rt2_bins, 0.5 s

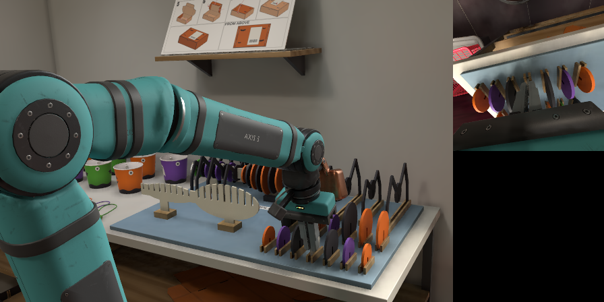R 516 -34 52, 26 1 -97, -3 100 0, 4. Camera -346 -433 475, 80 56 -22, 56 -83 -6

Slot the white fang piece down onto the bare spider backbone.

0 128 129 149 128 128 128 255
